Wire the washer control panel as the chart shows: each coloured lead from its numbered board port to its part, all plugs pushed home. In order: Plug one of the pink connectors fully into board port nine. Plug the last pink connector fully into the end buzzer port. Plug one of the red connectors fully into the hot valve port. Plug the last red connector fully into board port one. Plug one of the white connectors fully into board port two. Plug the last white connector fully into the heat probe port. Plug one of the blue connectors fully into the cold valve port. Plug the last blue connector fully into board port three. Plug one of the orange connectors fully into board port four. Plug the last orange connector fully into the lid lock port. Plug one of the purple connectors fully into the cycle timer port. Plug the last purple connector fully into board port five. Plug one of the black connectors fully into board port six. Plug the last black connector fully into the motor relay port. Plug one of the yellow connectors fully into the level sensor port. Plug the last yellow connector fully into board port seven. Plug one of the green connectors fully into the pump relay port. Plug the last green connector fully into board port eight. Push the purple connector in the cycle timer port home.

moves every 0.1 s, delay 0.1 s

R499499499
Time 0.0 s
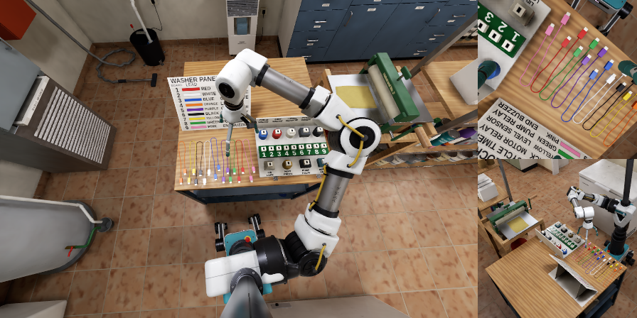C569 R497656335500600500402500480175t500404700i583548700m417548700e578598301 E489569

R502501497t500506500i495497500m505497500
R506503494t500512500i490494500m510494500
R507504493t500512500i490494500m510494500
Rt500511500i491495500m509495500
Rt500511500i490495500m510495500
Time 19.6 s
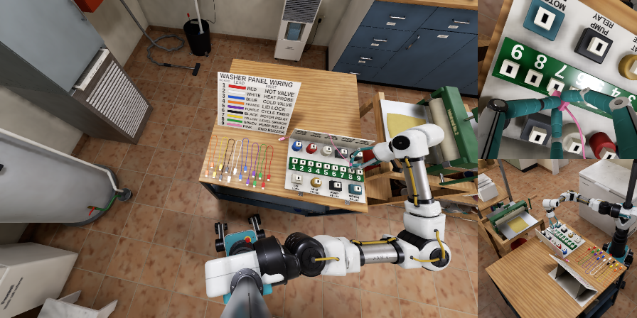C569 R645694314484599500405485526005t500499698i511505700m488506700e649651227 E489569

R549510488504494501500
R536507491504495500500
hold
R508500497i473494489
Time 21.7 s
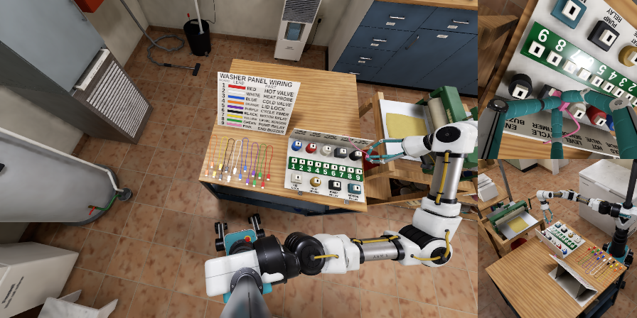C569 R654679320473595513406471517005t500499698i511506700m488506700e648649231 E489569

R463445536520502506500
R462448536519502504500
R462451536517503503500
R461453536515503502500
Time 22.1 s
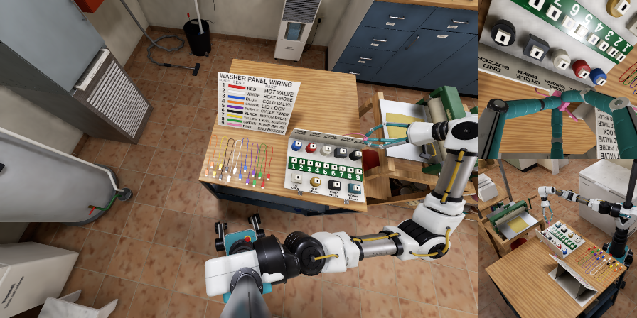C569 R641659335465587535409460510005t500499698i511506700m488506700e648648235 E489569

R461455536513502502500
R460456536512502501500
R462459535511502501500
R467464529510502501500
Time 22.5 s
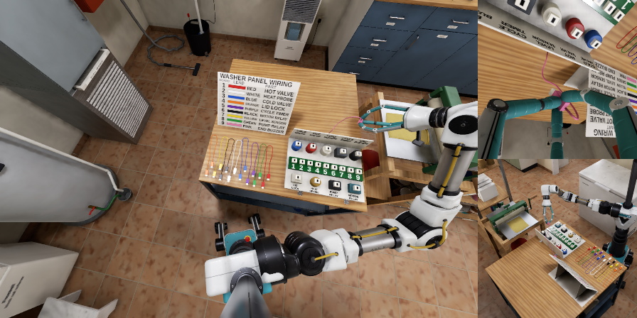C569 R629644348465580549410456506005t500499698i511506700m488506700e647646243 E489569

R474472522508501501500
R484481513
hold
hold
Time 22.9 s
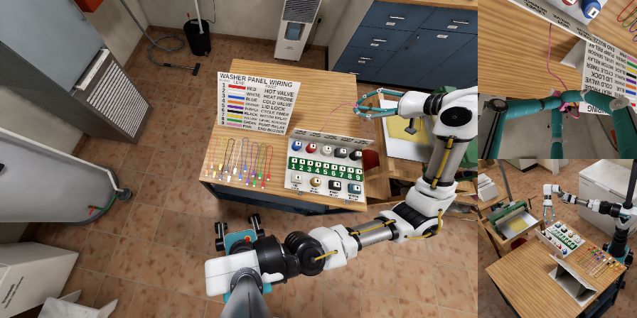C569 R620634356465575556411455504005t500499698i511506700m488506700e645644250 E489569

R499498499501500500500
hold
hold
hold
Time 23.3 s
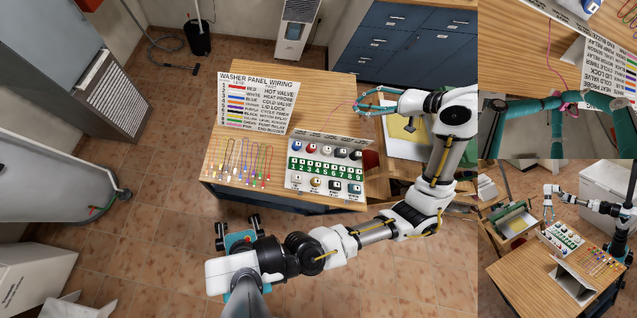C569 R620633357465574557411455503005t500499698i511506700m488506700e645644251 E489569

hold
hold
R499499498
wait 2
R498489499501501500500
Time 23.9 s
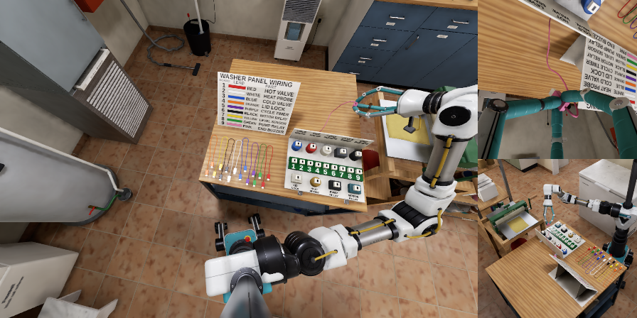C569 R620634357465574557411455503005t500499698i511506700m488506700e645644250 E489569

R498478500503501500500
R497465502505501500500
R496457503506501501500
R495451504507501501500
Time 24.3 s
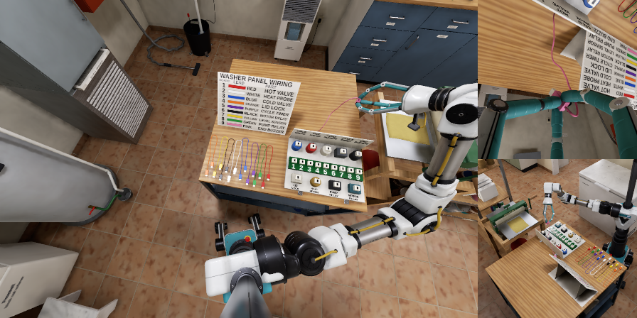C569 R619627358465572560411455503005t500499698i511506700m488506700e644643253 E489569

R495448504508501501500
R495447504508501500500
R495447503508502500500e487482525
R495447503508502500500m526494489e487481522
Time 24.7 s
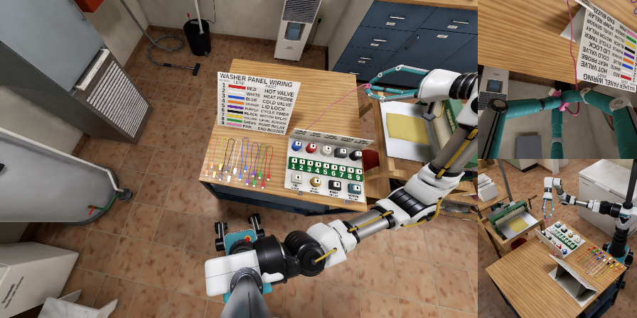C569 R618611360465567565411454500005t500499698i511505700m488506700e641640261 E489569

R495447504508502500500e486478521
R495447504508502499500
R495447504508502499500
R495448504508502499500
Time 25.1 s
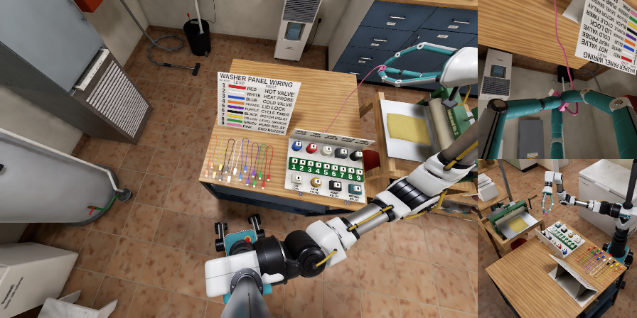C569 R617594361467562571411454498005t500499698i511506700m488506700e636632267 E489569

R495450503508502499500
R496457502507502499500
R496466501
R498478500503501500500
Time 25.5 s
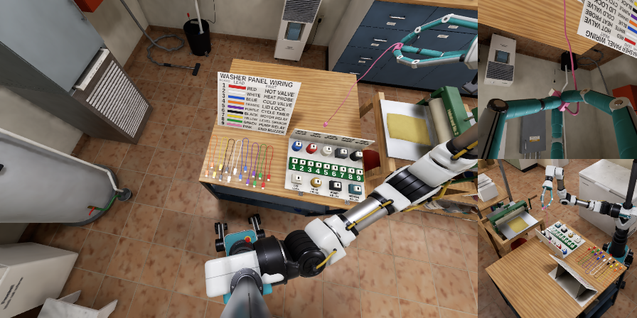C569 R617580363468557576411455496005t500499698i511506700m488506700e630624274 E489569

hold
R499495499
hold
hold
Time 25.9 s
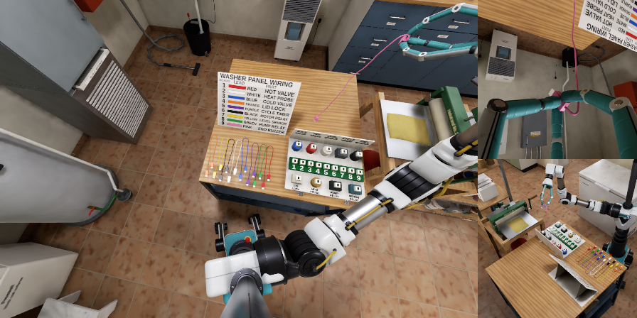C569 R617575364469555578411455496005t500499698i511506700m488506700e628620275 E489569

hold
hold
hold
hold
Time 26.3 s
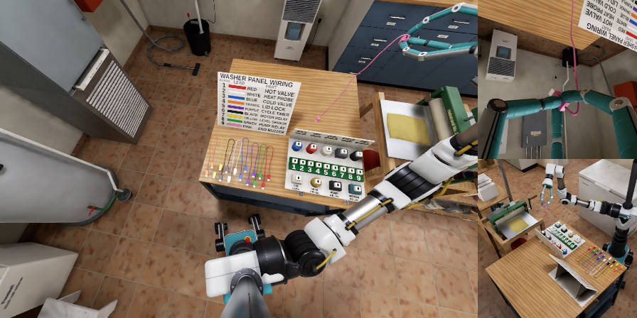C569 R617575364469555578411455496005t500499698i511506700m488506700e628620275 E489569

hold
hold
hold
hold
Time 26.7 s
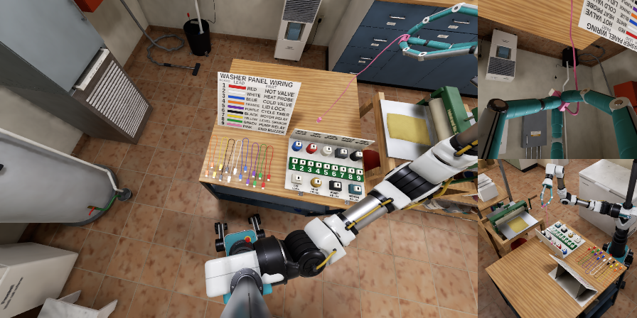C569 R617575364469555578411455496005t500499698i511506700m488506700e628620275 E489569

hold
hold
hold
hold
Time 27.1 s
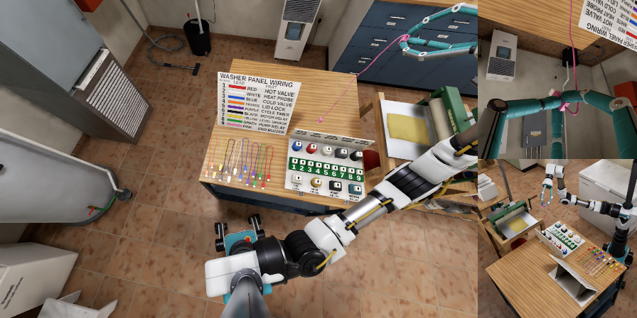C569 R617575364469555578411455496005t500499698i511506700m488506700e628620275 E489569

hold
hold
hold
hold
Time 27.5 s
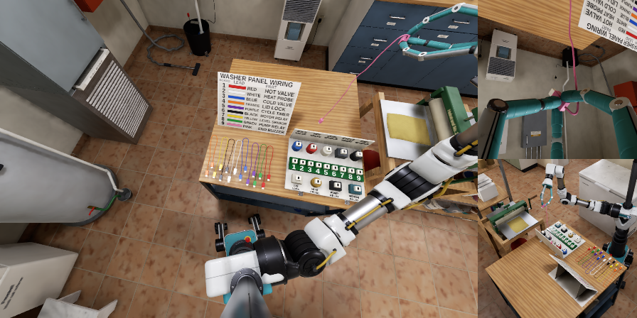C569 R617575364469555578411455496005t500499698i511506700m488506700e628620275 E489569

hold
hold
hold
hold
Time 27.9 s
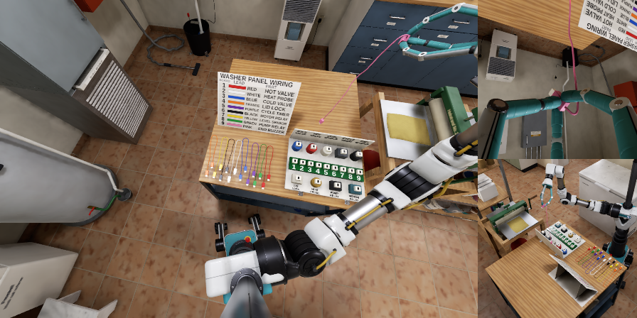C569 R617575364469555578411455496005t500499698i511506700m488506700e628620275 E489569

hold
hold
hold
hold
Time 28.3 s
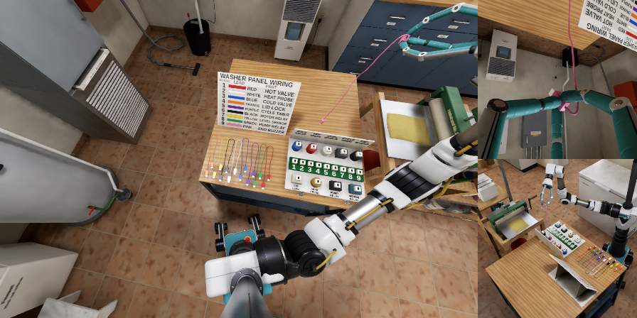C569 R617575364469555578411455496005t500499698i511506700m488506700e628620275 E489569

hold
hold
hold
hold
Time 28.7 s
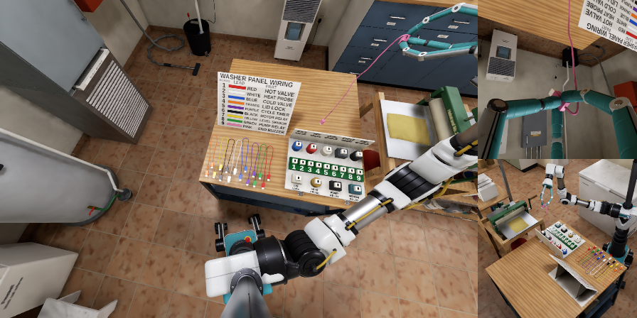C569 R617575364469555578411455496005t500499698i511506700m488506700e628620275 E489569

hold
hold
hold
hold
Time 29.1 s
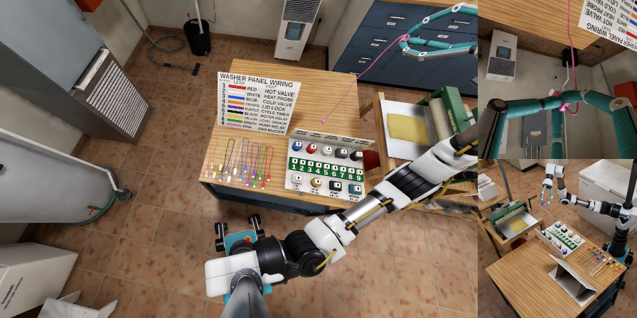C569 R617575364469555578411455496005t500499698i511506700m488506700e628620275 E489569

hold
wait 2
R494499495
R489500492499499501500
R482501487498498502500
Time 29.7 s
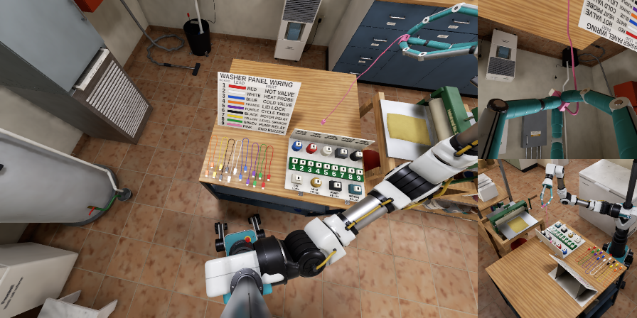C569 R616575364469555578411455496005t500499698i511506700m488506700e628621275 E489569

R477502484497497503500
R473503482497497504500e506506495
R471504480496497504500e507507492
R469506478495497505500e508508491
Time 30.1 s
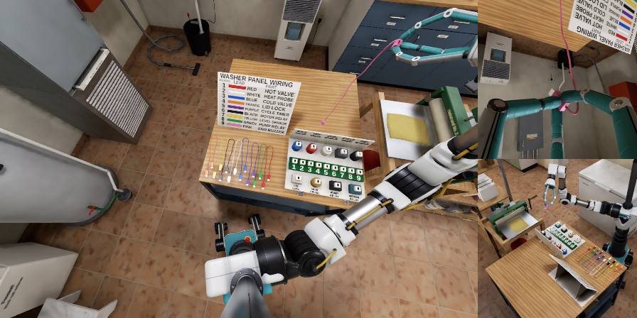C569 R610576359466556576412453495005t500499698i511506700m488506700e629622275 E489569

R465509476495496505500e508510493
R460514473493496506500
R455518469492495506500
R452520466491495506500
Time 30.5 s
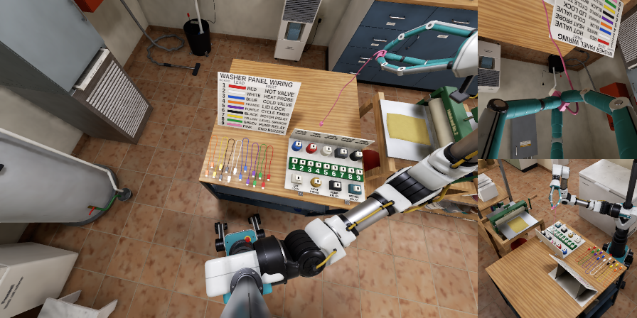C569 R601579354461557572414449495005t500499698i511506700m488506700e632624273 E489569

R449521465491494505500
R450523465491495505500
R451524467490495504500
R457524470491495504500
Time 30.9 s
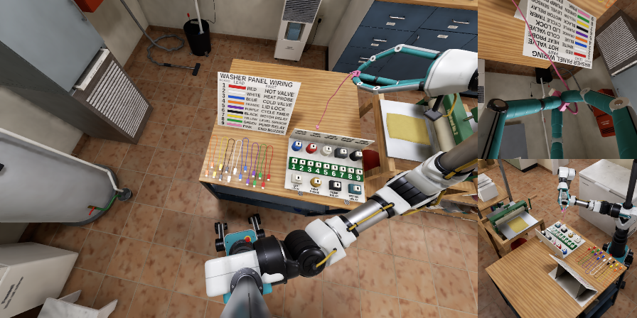C569 R584587342454561564418443496005t500499698i511506700m488506700e634628271 E489569

R462523474492496503500e508509489
R468521478493496502500
R472519480494497502500
R475518482494497502500
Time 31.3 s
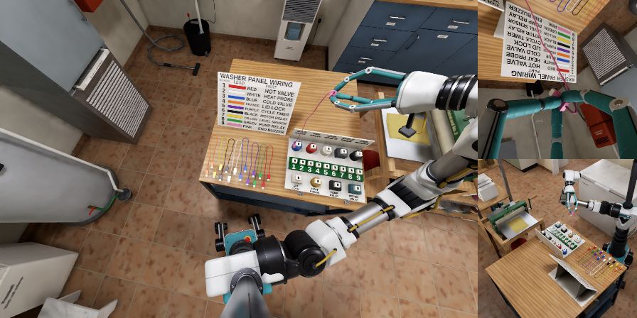C569 R571595333449565556420439498005t500499698i511506700m488506700e636631268 E489569

R477517484495498501500
R481514486495498501500
R485510488
R490505492
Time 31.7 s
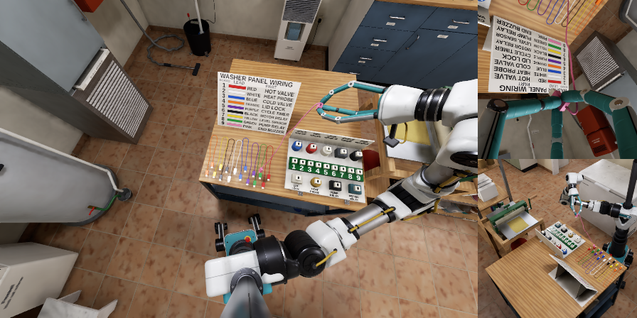C569 R564601328447568551421438500005t500499698i511506700m488506700e637632267 E489569

R494502495
hold
hold
hold
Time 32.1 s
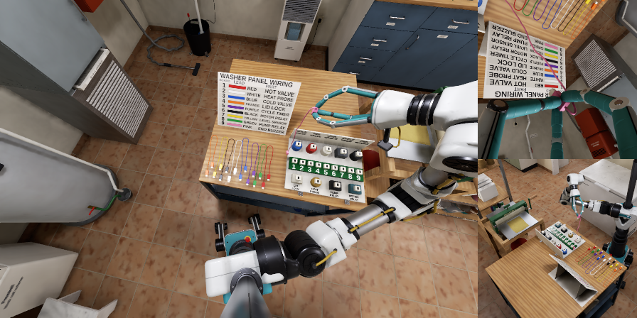C569 R561603326446568550422438500005t500499698i511506700m488506700e637633266 E489569

hold
hold
hold
hold
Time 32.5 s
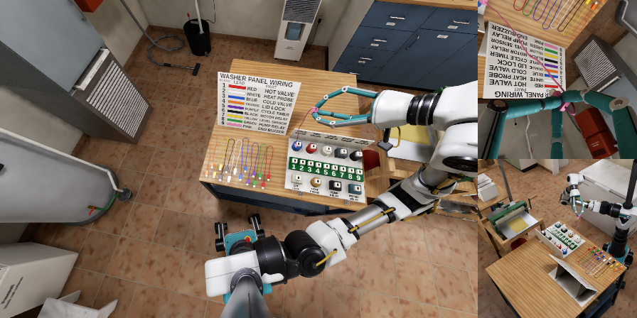C569 R561603326446568549422438500005t500499698i511506700m488506700e637633266 E489569

hold
hold
hold
hold
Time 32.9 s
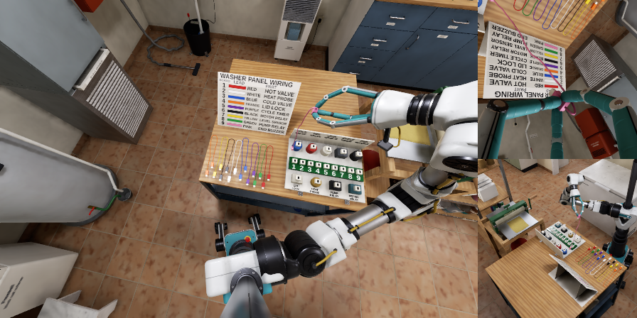C569 R561603326446568549422438500005t500499698i511506700m488506700e637633266 E489569

Rm526494490
hold
hold
hold
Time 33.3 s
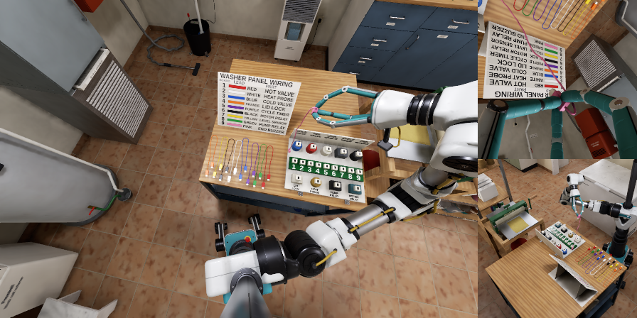C569 R561603326446568550422438500005t500499698i511506700m488506700e637633266 E489569

hold
hold
hold
hold
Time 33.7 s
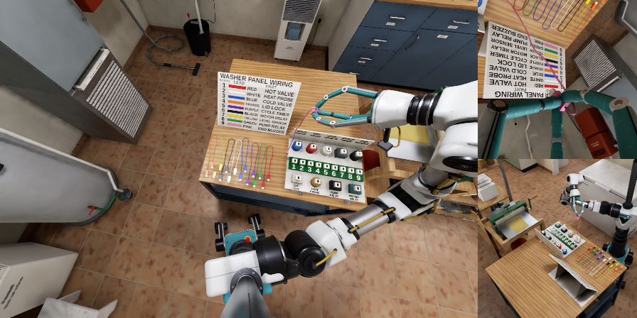C569 R561603326446568550422438500005t500499698i511506700m488506700e637633266 E489569

hold
hold
hold
hold
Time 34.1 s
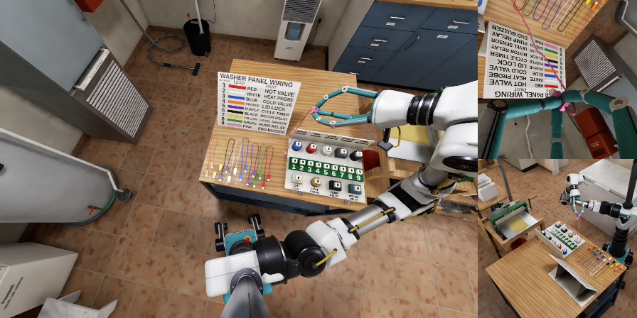C569 R561603326446568550422438500005t500499698i511506700m488506700e637633266 E489569

hold
hold
hold
hold
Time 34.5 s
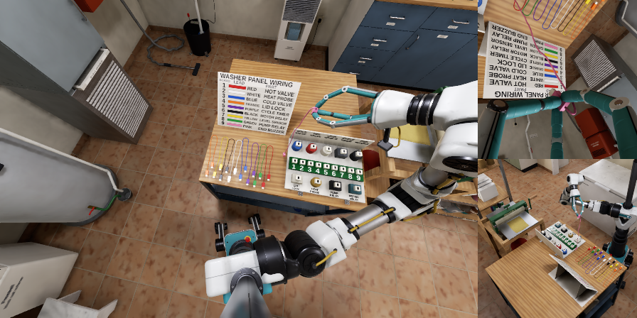C569 R561603326446568550422438500005t500499698i511506700m488506700e637633266 E489569

hold
hold
hold
hold
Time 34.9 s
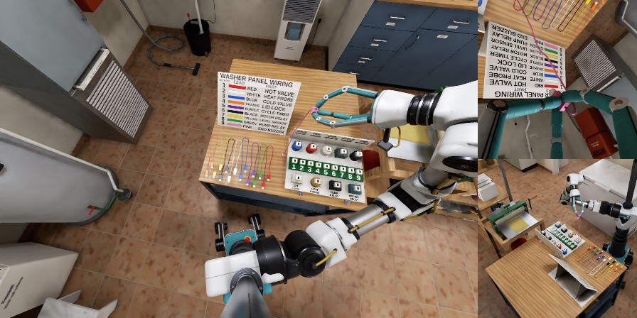C569 R561603326446568550422438500005t500499698i511506700m488506700e637633266 E489569

hold
hold
hold
hold
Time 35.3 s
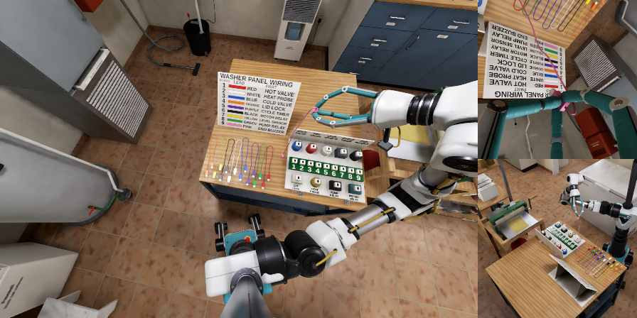C569 R561603326446568550422438500005t500499698i511506700m488506700e637633266 E489569

hold
hold
hold
hold
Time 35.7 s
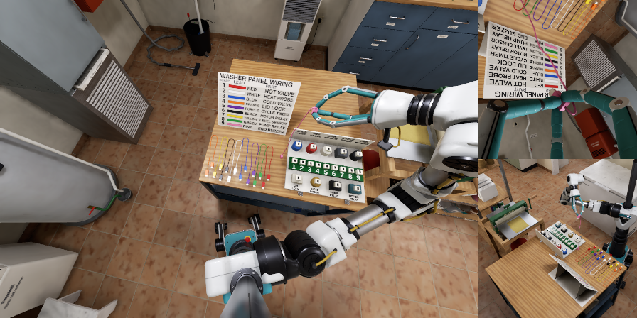C569 R561603326446568550422438500005t500499698i511506700m488506700e637633266 E489569

hold
hold
hold
hold
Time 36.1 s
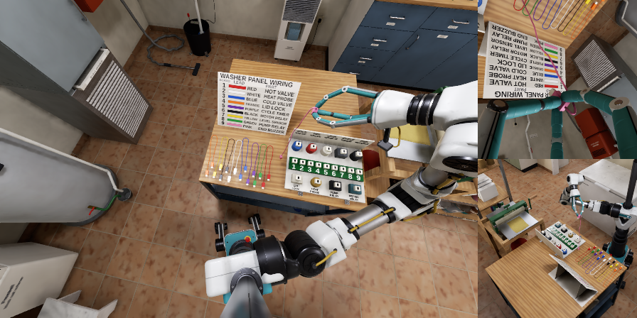C569 R561603326446568550422438500005t500499698i511506700m488506700e637633266 E489569

hold
hold
hold
hold
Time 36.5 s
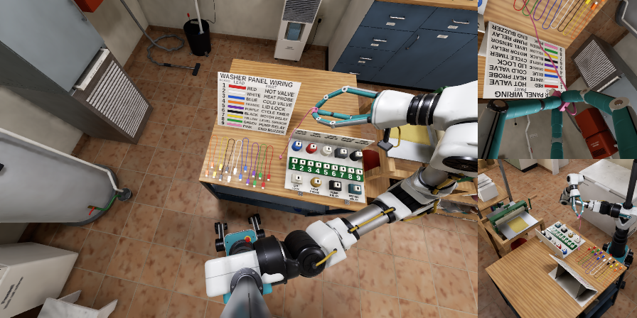C569 R561603326446568550422438500005t500499698i511506700m488506700e637633266 E489569

hold
hold
hold
hold
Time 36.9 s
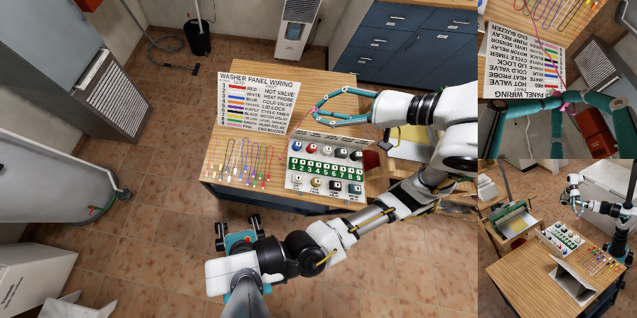C569 R561603326446568550422438500005t500499698i511506700m488506700e637633266 E489569

hold
hold
hold
hold
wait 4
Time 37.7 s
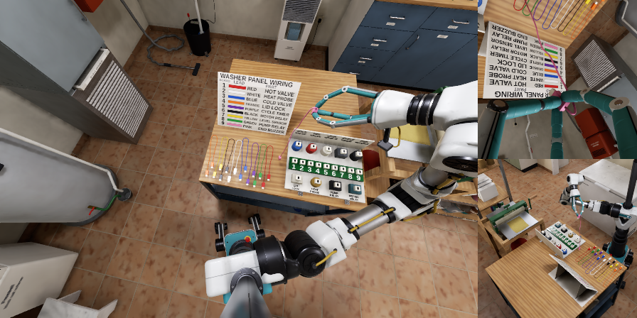C569 R561603326446568550422438500005t500499698i511506700m488506700e637633266 E489569

hold
R495502500
R491506501499500499500
R487509503
R486510503
R486511503
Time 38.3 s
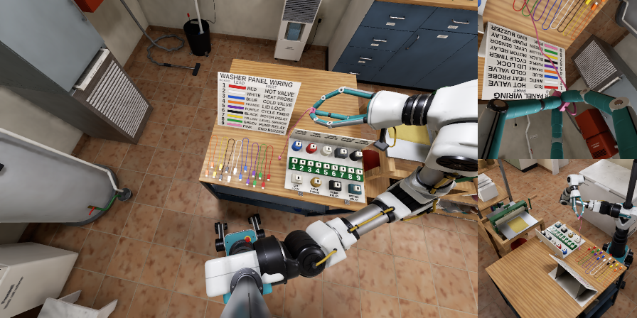C569 R560604327446569549421438500005t500499698i511506700m488506700e637633267 E489569

R488513503499500500500
R492515502499500499500
R496517501
R501520499498499499500
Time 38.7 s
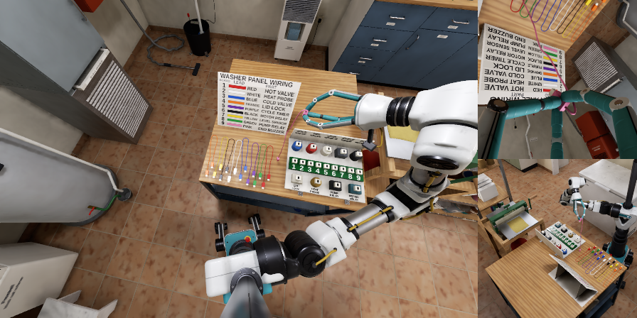C569 R556609328447569548421439501005t500499698i511506700m488506700e637634267 E489569

R507522498
R517524496497499499500
R526524495
R535524494497500499500
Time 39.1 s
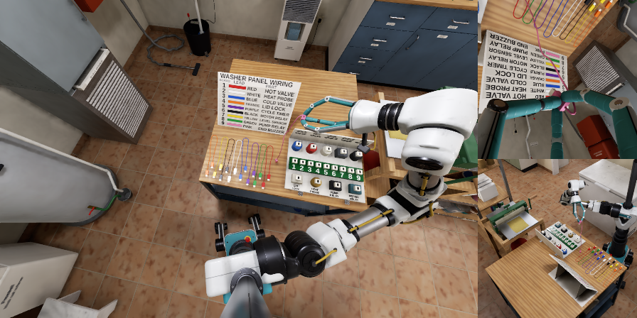C569 R558616328447571547420440502005t500499698i511506700m488506700e640637263 E489569

R539525493497500499500
R543525493496499498500
R545526492496499498500
R550527492496499497500
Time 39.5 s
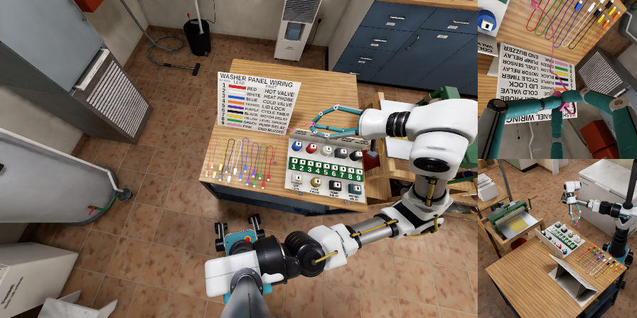C569 R570624326448573544420440503005t500499698i511506700m488506700e645642251 E489569

R554528491495500497500
R558528490495500496500e507512464
R561529490494499496500
R562531490494499495500
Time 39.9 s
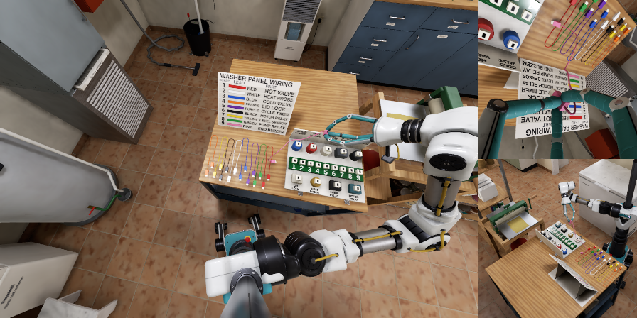C569 R587634324449576540418443506005t500499698i511506700m488506700e648646239 E489569

R563533490493499495500
R561537490492499494500
R559540490492499494500
R557545490491499493500e501503484
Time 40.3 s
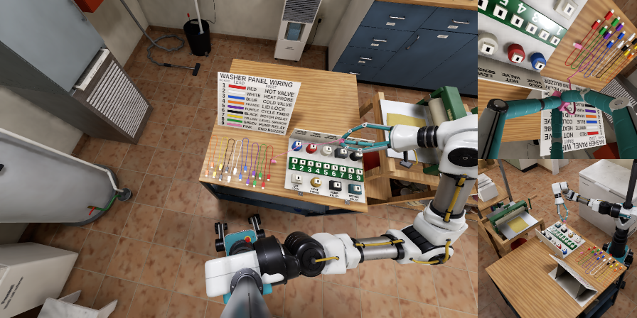C569 R607645321452581534416447508005t500499698i511506700m488506700e649648230 E489569

R555549490491499492500e500505484
R553552490490499491500
R551554490490499491500
R548552491490500490500
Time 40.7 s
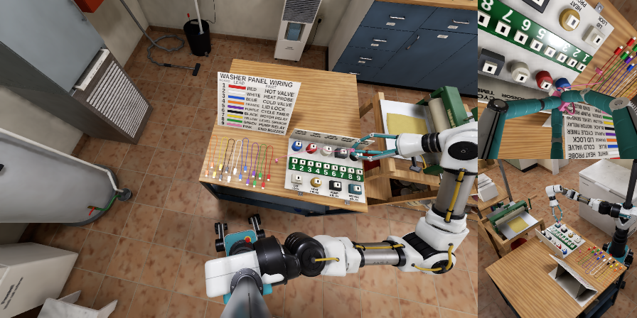C569 R625660318458587524412454512005t500499698i511506700m488506700e649649224 E489569

R546551491490500490500
R541550492491500489500
R538549493491499489500
R535545492493499489500
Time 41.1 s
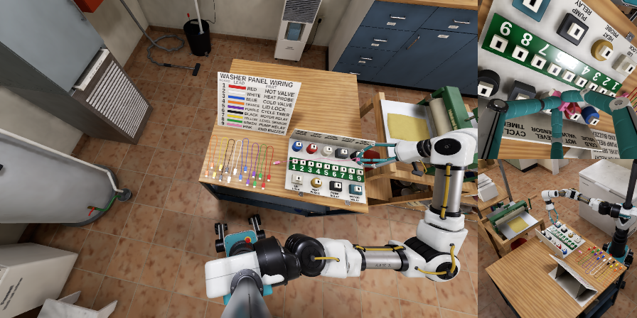C569 R641677314467593514408465516005t500499698i511506700m488506700e649648221 E489569

R533540492495498491500e500502497
R531532492499498493500
R529524493502497495500
R526518493503497497500
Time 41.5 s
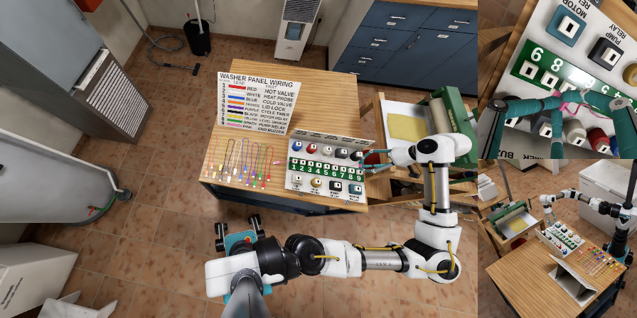C569 R653692312476597508404475516005t500499698i511506700m488506700e649648220 E489569

R523513494504497498500
R516508495
hold
hold
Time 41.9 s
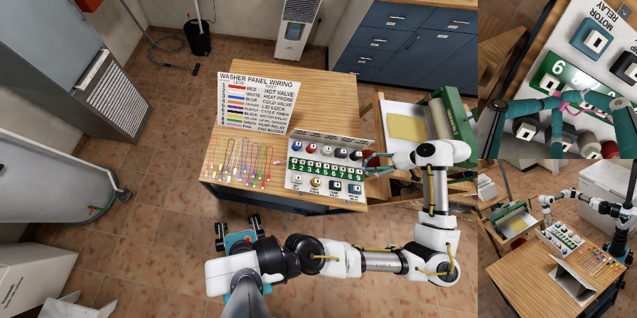C569 R661698311478597510403477512005t500499698i511506700m488506700e648649218 E489569

hold
hold
hold
hold
